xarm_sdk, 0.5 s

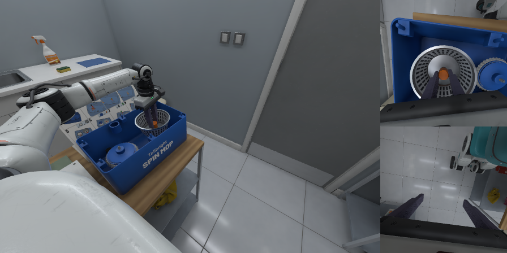R 301 -301 321, 0 0 -100, 0 100 0, 128. L 486 509 128, 0 0 -100, -98 -21 0, 30. Base. Head 34 40. Camera 140 48 569, 63 43 -65, 56 -83 0
right.set_servo_cartesian([300.6, -300.6, 321.4, -179.9, 0.0, 180.0])
right.set_gripper_position(850)
left.set_servo_cartesian([485.8, 508.6, 128.3, -179.9, -0.1, -78.1])
left.set_gripper_position(202)
base.move(0.0, 0.0, 0.0)
head.move(34.3, 40.2)

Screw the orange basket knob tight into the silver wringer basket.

right.set_servo_cartesian([300.7, -300.8, 321.4, -179.9, 0.0, 180.0])
left.set_servo_cartesian([485.3, 506.6, 126.2, -179.8, 0.1, -138.2])
left.set_gripper_position(162)
